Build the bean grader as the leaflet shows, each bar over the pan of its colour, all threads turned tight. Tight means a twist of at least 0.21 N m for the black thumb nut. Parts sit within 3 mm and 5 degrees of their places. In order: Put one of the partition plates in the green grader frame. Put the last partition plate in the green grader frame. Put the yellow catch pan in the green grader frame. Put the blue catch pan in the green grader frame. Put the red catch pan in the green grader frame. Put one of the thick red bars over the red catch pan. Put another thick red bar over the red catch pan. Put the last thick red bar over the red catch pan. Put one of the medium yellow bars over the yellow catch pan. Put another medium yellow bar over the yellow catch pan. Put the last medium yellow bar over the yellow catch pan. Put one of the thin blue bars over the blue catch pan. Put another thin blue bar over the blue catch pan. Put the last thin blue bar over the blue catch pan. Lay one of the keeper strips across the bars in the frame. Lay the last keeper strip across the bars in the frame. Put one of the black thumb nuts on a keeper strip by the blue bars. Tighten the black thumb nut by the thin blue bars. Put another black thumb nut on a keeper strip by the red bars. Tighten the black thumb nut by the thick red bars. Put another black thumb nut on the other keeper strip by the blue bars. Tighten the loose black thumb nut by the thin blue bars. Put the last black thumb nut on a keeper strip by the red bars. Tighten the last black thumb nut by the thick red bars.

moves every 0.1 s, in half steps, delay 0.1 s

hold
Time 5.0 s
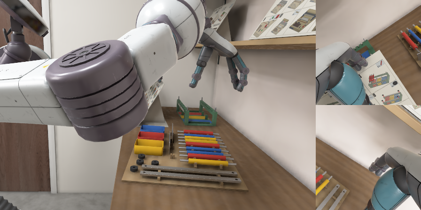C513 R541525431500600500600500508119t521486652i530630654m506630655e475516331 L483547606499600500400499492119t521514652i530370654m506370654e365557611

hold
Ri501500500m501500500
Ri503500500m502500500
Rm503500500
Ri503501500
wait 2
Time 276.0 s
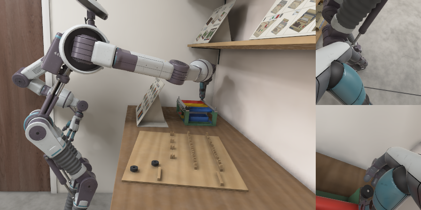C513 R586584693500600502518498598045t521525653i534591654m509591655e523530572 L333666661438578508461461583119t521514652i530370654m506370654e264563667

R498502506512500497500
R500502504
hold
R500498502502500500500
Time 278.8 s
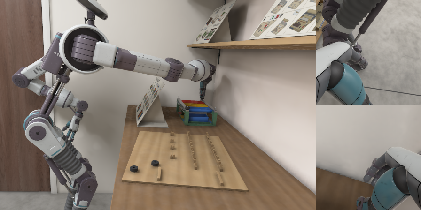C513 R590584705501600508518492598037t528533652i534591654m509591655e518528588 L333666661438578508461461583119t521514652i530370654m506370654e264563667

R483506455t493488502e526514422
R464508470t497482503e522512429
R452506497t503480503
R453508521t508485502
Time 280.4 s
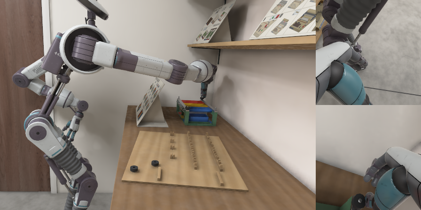C513 R589583698502600508518492598026t512545648i534591654m509591655e522530576 L334666661438578508461461583119t521514652i530370654m506370654e264563667

R470518536t506477504
R497522544t511485503
R522522539t515492502
R537522524t519502502
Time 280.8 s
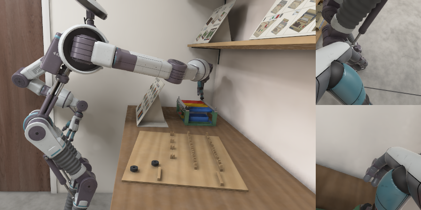C513 R584582703502600507517493598059t507512652i534591654m509591655e521529579 L333666660438578508461460583119t521514652i530370654m506370654e264563667

R542522501t518512502
R537524484t512520501
R524524467t506525500
R505524458t502525499
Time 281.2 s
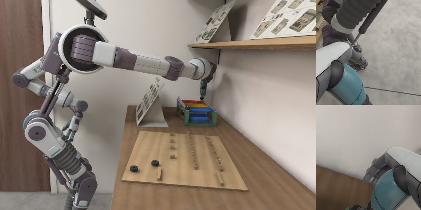C513 R591582703501600505518495598063t532507654i534591654m509591655e518527587 L333666660438578508461461583119t521514652i530370654m506370654e264563667

R483522455t499523499e532530398
R468520460t497516499e528526398
R472518474t495508499
Rt494500500
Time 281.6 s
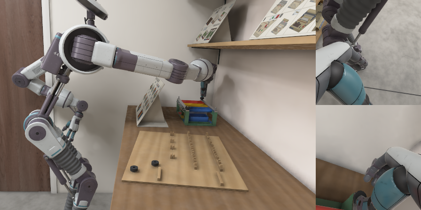C513 R588582695502600506518494598035t528535652i534591654m509591655e523529573 L333666661438578508461460583119t521514652i530370654m506370654e264563667

Rt494493502
R498514500t495490502
Rt496488502
R504514496t497486502
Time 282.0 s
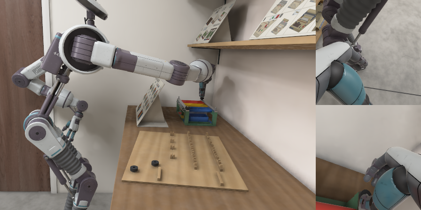C513 R586582694502600507518493598033t523538651i534591654m509591655e524530570 L333666661438578508461461583119t521514652i530370654m506370654e264563667

R503506490t497485502
R499492488t499492501
R498494496t501499500
R498510506t502502500
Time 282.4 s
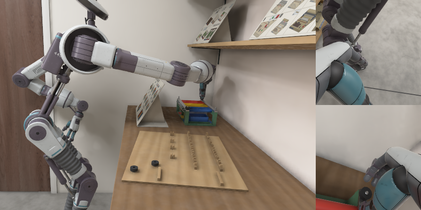C513 R586582692501600507518492598048t520522654i534591654m509591655e524531567 L333666661438578508461460583119t521514652i530370654m506370654e264563667

R500516508
R502508506
hold
hold
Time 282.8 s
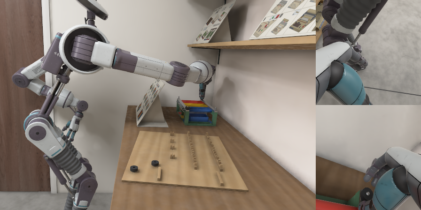C513 R586584694501600507518492598046t521525653i534591654m509591655e523531569 L333666661438578508461461583119t521514652i530370654m506370654e264563667

R487502521
R479504543
R483504555
R501502552
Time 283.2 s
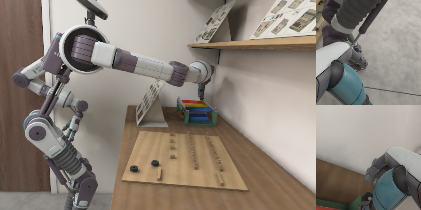C513 R584584698501600508518492598048t521522654i534591654m509591655e522532573 L333666660438578508461460583119t521514652i530370654m506370654e264563667

R522502539t498508499
R539502522t496509499
R548502495t493507499
R543504473t492502499
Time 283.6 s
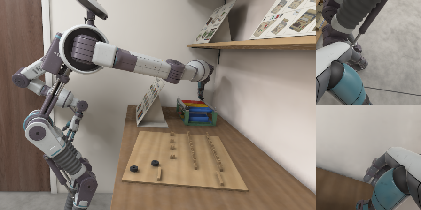C513 R587584706501600507518493598042t526529653i534591654m509591655e518529588 L333666661438578508461461583119t521514652i530370654m506370654e264563667

R526504458t493498500
R505504450t495493501e524508432
R479502447t498489502
R461498454t502487502
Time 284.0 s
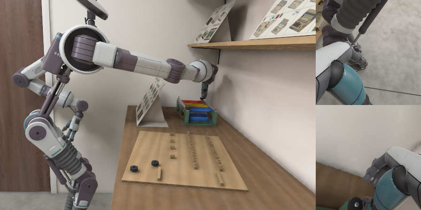C513 R592584700501600507518492598035t516536651i534591654m509591655e520529582 L333666661438578508461461583119t521514652i530370654m506370654e264563667

R466498472t505490501
R485498491t505496500
Rt503501500
hold
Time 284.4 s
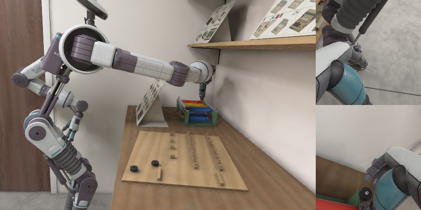C513 R586583693502600508518492598048t519522653i534591654m509591655e523531569 L333666660438578508461460583119t521514652i530370654m506370654e264563666

Rt501503500
hold
R500498496
hold
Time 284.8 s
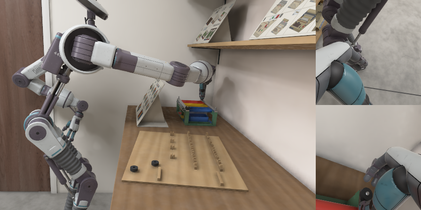C513 R586584694501600508518492598045t521525653i534591654m509591655e523532569 L333666661438578508461460583119t521514652i530370654m506370654e264563667

R502500498
hold
hold
hold
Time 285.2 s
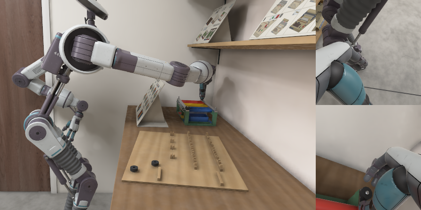C513 R586584693501600507518492598045t521525653i534591654m509591655e523532569 L333666661438578508461461583119t521514652i530370654m506370654e264563667

R485502525
R473504548
R480506559
R501502554
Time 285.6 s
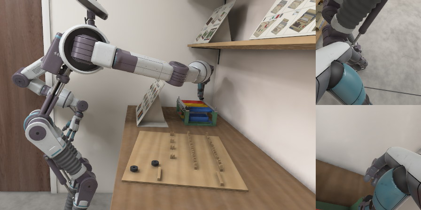C513 R583584699501600507518492598049t522521653i534591654m509591655e522532572 L333666661438578508461460583119t521514652i530370654m506370654e264563667

R525500543t499506500
R543502523t497506499
R550504495t495504499
R544504471t494501500
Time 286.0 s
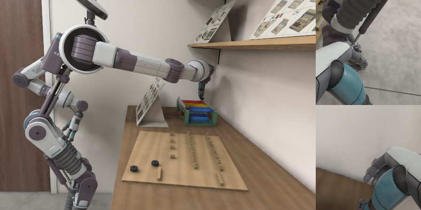C513 R589584706501600507518493598041t523529653i534591654m509591655e517529589 L333666661438578508461461583119t521514652i530370654m506370654e264563667

R525500454t495498500e518500461
R505500446t496493501e530510424
R479500445t499490501e532518402
R457500454t502489502e526518404
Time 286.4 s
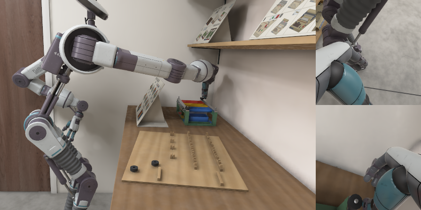C513 R592584698502600507518493598039t517531652i534591654m509591655e520529582 L333666661438578508461461583119t521514652i530370654m506370654e264563667

R464496474t504493501
Rt503498500
Rt502501500
hold
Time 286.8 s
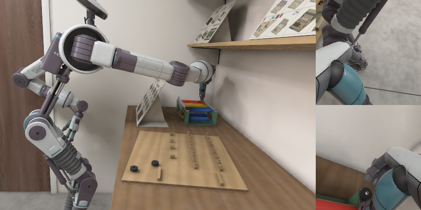C513 R586583693502600508518492598048t520523653i534591654m509591655e523531569 L333666661438578508461461583119t521514652i530370654m506370654e264562666

Rt501502500
R500500498
hold
hold
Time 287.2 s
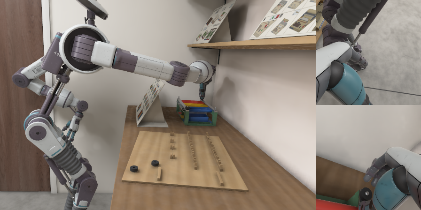C513 R586584694501600508518492598046t521525653i534591654m509591655e523531569 L333666661438578508461460583119t521514652i530370654m506370654e264562667

hold
R500504498492500502500t500502500i500499500m500498500
R500506494486498503500t500505500i500495500m500495500
R500504498488482501500t500508500i500492500m500491500
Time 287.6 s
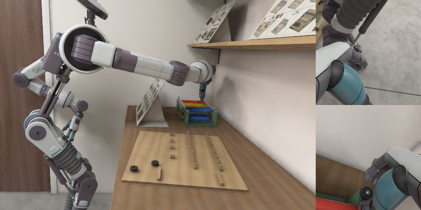C513 R586584693500600504518496598044t521525653i534590654m509590655e523531570 L333666661438578508461460583119t521514652i530370654m506370654e264562667

R500504500494464500500t500511500i500490500m500489500
R500502502498454500500t500511500i500490500m500493500
R500500500500454500500t500506499i499497500m500497499
R500500500500470500500t501515496i499493498m500493497
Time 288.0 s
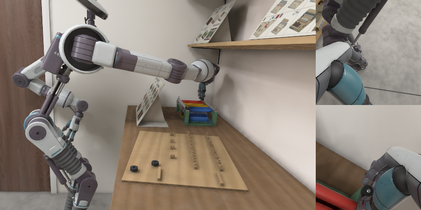C513 R586585693500600501492499600023t522536654i534580655m509580655e520529580 L333666661438578508461460583119t521514652i530370654m506370654e264563667

Rt502523492i498489496m499489495
R500498500m499490496
Rt502523492i498488496m499489496
Rt502522493
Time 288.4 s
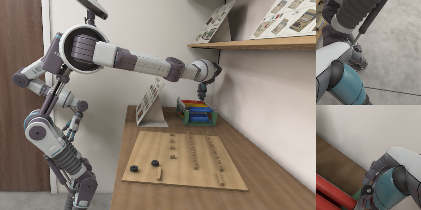C513 R586585692500600501483499599019t522539652i534579654m508578653e518527586 L333666661438578508461460583119t521514652i530370654m506370654e264563667

Ri498488497
R500498502500504500500t502521493i498489497m500490497
R500498500500528500500
R500498500500552500500t502519494i499490497m500492497e529512420
R500498498502564500500t502519494i499492497m500493497
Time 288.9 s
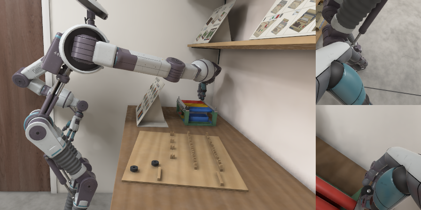C513 R586585693500600500491500600019t521538653i533578654m509577654e519528583 L333666661438578508461461583119t521514652i530370654m506370654e264562667

R500498500502566500500t502517495m500493497
R500498500502568500500t503516495
R500498502500568500500i499493498
R500498500500566500500t505511497i499496499m499494498e509476483
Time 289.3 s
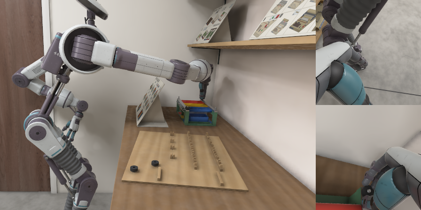C513 R586585693500600500536500593020t519538652i534577654m509579654e524528569 L333666661438578508461461583119t521514652i530370654m506370654e264563666

R500498500500566500500t506513497i499496499
R500498500500568498500t507515496i499496499m499492497
R498498500500568498500t506517495i498493498m500491496
R500500500500568500500t506517495e492488535
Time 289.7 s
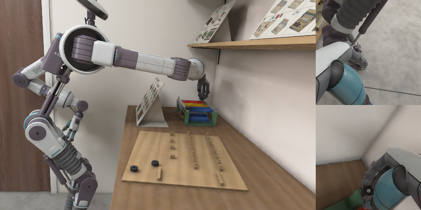C513 R585585693499600500575500566019t519538652i534577654m509578654e525524568 L333666661438578508461460583119t521514652i530370654m506370654e264563667

R502500500500568500500
R502500500498568498500i498493498m499490497
R502500500498568498500
R502500498498568500500t510516496e474490574
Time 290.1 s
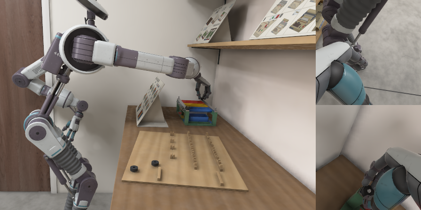C513 R585585693499600501597501524018t517539652i534576654m509579654e523523576 L333666661438578508461460583119t521514652i530370654m506370654e264563667

R502500498498564500500
R500500498498542500500t513515496i498494498
R498500502t512516496m500494497
Rt512514496m500496498
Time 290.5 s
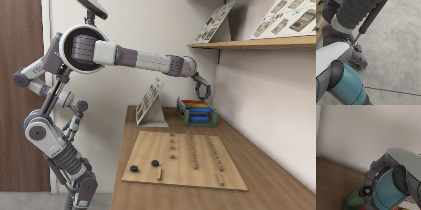C513 R586585693499600502599501483018t517538652i534577654m508575654e518522588 L333666661438578508461461583119t521514652i530370654m506370654e264563667

Rt512513497i498494498m500498499
R500500504498500500500t509510498i499495499m500499499
Rt503503500i500498500m500499500
Rt499500500i501500500m500499500
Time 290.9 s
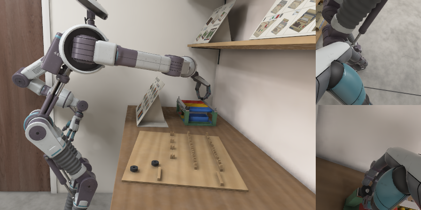C513 R586585692499600501598501482018t517538652i534578654m508575653e518522589 L333666661438578508461460583119t521514652i530370654m506370654e264563667

Rt500499500i500501500m500501500
hold
Rt502499500i499502500m500502500
Rt502498500i500503500m500503500
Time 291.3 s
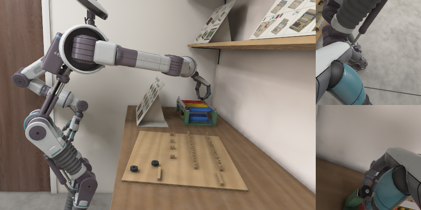C513 R586585692499600500598501482021t515536653i535579654m508576653e518522590 L333666661438578508461460583119t521514652i530370654m506370654e264563667

Rt503494500i500507500m500510500
Rt505493500i500505500m501511500
Rt504496500i499504500
Rm500503501
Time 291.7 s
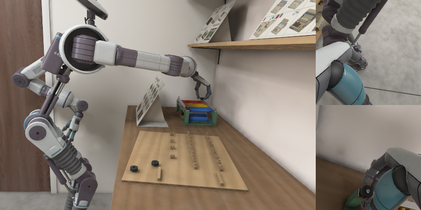C513 R586585693499600500598501482035t520530653i534585654m509586654e518522590 L333666661438578508461461583119t521514652i530370654m506370654e264563667

Rm500499501
hold
Rt500500501
hold
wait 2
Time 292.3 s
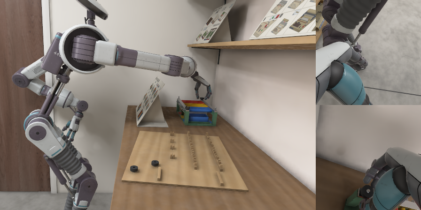C513 R586585693499600500598501482036t521529654i533586654m509586655e518522590 L333666661438578508461461583119t521514652i530370654m506370654e264563667

hold
hold
R500500502
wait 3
R498470496i500501500m500501500
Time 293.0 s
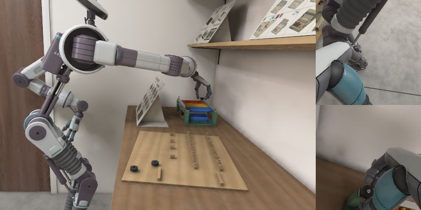C513 R586585693499600500598501482036t521529654i533586654m509586655e517522590 L333666661438578508461461583119t521514652i530370654m506370654e264563667

R493444486500498500500
R483440453500490500500
R471466416500482500500e547484377
R466482394500478500500e545494351
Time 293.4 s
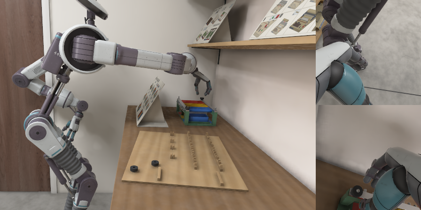C513 R583576687500600500599500487037t521529654i533587654m509587655e521519583 L333667661438578508461461583119t521514652i530370654m506370654e264562666

R461494388500478502500e535498352
R457504388500478504500e523504354
R457502390498476504500e514502359
R457500390498476504500e506498361
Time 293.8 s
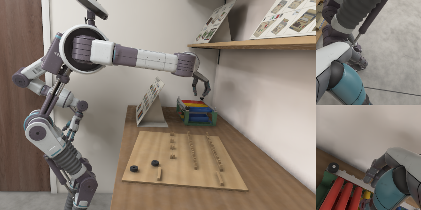C513 R574574662501600501600499505037t521529654i533587654m509587655e529518545 L333666661438578508461461583119t521514652i530370654m506370654e264562667

R459504388498478504500
R459502386500478504500
R459502388500476504500
R459504388498476502500e472496367
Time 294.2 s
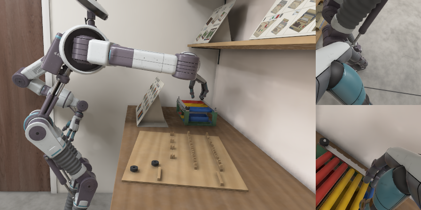C513 R566574641501600501598499520037t521529654i533587654m509587655e528518524 L333666661438578508461461583119t521514652i530370654m506370654e264563667

R459506390498478502500e466490372
R457504390500478502500e458490372
R457508388500476504500e450494373
R459506388500476504500e440492371
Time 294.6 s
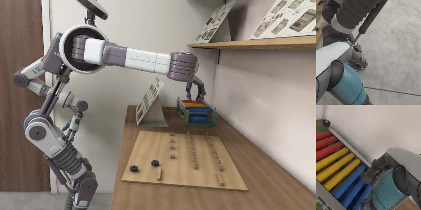C513 R557575619501600501593499535037t521529654i533587654m509587655e521517497 L333666661438578508461461583119t521514652i530370654m506370654e264563666

R459508388498478502500e435490378
R459506388498478502500e427488382
R457508390500478502500e419486387
R459506390500476502500
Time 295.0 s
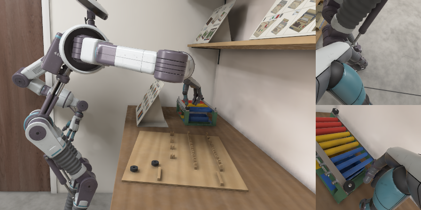C513 R548576596501600500586499550037t521529654i533587654m509587655e508515471 L333666661438578508461461583119t521514652i530370654m506370654e264563666

R459510388500476502500
R459510388500478502500
R459510390500478502500
R459510390500478502500
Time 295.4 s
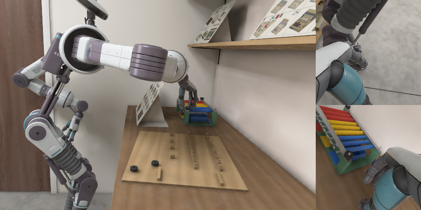C513 R539578570501600500576499566037t521529654i533587654m509587655e482511444 L333666661438578508461461583119t521514652i530370654m506370654e264563667

R461512390500478504500
R459514390500478502500
R461514388500476502500
R459516388500476502500e385476453
